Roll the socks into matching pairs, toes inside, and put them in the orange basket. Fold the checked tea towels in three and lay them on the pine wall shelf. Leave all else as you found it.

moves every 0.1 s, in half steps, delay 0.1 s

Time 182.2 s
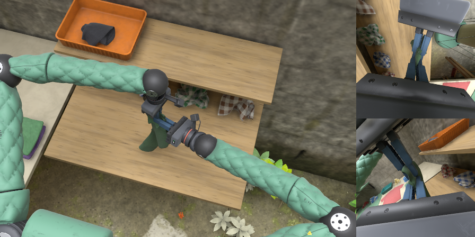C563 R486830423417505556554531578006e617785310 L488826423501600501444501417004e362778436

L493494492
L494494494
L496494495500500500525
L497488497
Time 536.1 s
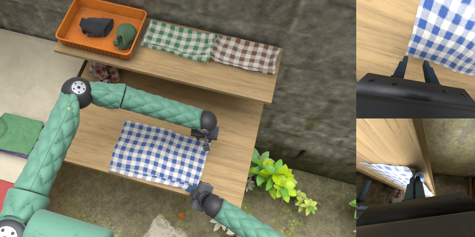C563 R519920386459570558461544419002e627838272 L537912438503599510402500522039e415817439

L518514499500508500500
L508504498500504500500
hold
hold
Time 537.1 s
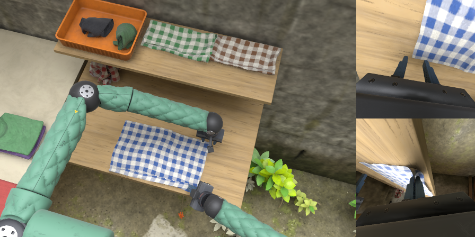C563 R519920386459570558461544419002e627838272 L542916438502600510404500528039e420820438

L497512497496500501500
L498526494492500500500
L498534492488500502500
L496532493490500503500
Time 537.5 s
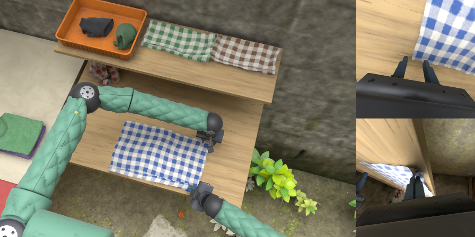C563 R519920386459570558461544419002e627838272 L542918438502600508404500528039e420823438

L496518495494502502500
hold
hold
L498498499
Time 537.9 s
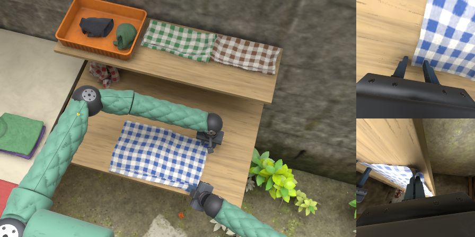C563 R519920386459570558461544419002e627838272 L541924437501600502404500528039e420827438

L498500499
L498502499
L498502499
L498502499
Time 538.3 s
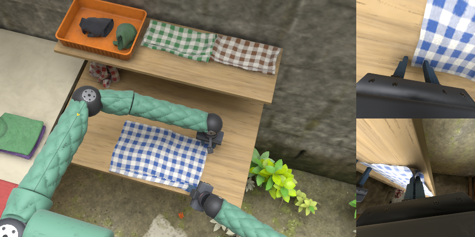C563 R519920386459570558461544419002e627838272 L541924437501600502404500528039e420828438

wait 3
L498502499500500500495
L496502499
L492502500499500498489
L492500500
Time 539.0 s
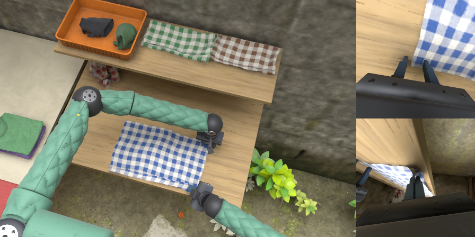C563 R519920386459570558461544419002e627838273 L541924437500600502404499528034e421828437

L490500501499498498494
L490502501
L490502501500500500494
L492502500
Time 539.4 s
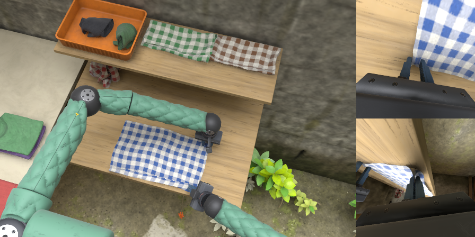C563 R519920386459570558461544419002e627838273 L540924437501600502404500528022e419828438

L492500500500500500495
L490502501
L490502501500500500497
L490502501
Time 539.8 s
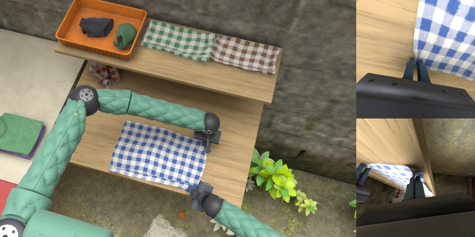C563 R519920386459570558461544419002e627838273 L539924438501600501404500528011e418828438

L492500500500500500495
L490502501
L490502501
hold
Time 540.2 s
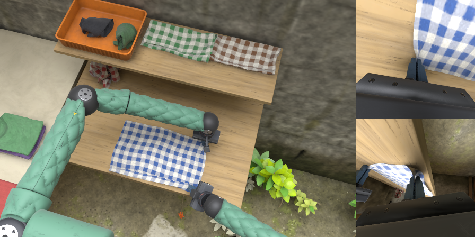C563 R519920386459570558461544419002e627838273 L538924438500600501404500528002e417828439

hold
hold
R498498499501494498500 L496498499502500499500
R496496499502486493500 L496496501
